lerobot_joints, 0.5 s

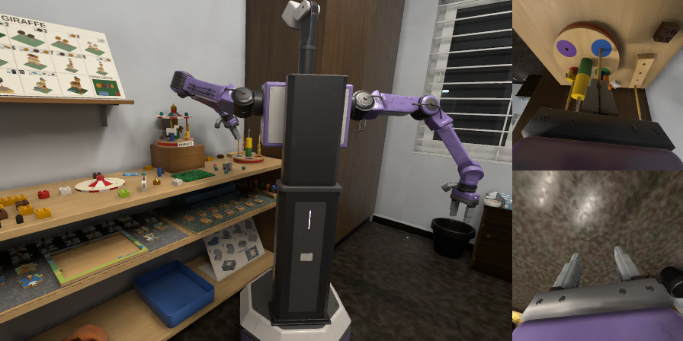R joints 147 84 -77 66 49 -41 -25, -15 -729 652, 0 0 -100, 100 7 0, 60. L joints 137 68 33 110 -47 -55 -20, 514 270 925, 26 -42 -87, 86 52 0, 6. Torso joints 707. Base. Camera -1057 263 1120, 97 -7 -24, -6 -100 3
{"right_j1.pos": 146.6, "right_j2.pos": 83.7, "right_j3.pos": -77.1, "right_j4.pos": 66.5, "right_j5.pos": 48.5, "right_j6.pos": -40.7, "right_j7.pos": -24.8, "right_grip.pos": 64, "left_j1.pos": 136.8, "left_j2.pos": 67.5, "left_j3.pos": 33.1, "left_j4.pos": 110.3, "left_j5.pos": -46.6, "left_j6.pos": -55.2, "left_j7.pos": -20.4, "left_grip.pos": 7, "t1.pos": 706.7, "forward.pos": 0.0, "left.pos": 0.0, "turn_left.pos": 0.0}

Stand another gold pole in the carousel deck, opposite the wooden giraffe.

{"right_j1.pos": 146.6, "right_j2.pos": 83.7, "right_j3.pos": -77.1, "right_j4.pos": 66.5, "right_j5.pos": 48.5, "right_j6.pos": -40.7, "right_j7.pos": -24.7, "right_grip.pos": 64, "left_j1.pos": 135.7, "left_j2.pos": 67.3, "left_j3.pos": 32.9, "left_j4.pos": 110.2, "left_j5.pos": -47.3, "left_j6.pos": -53.8, "left_j7.pos": -21.2, "left_grip.pos": 0, "t1.pos": 706.7, "forward.pos": 0.0, "left.pos": 0.0, "turn_left.pos": 0.0}
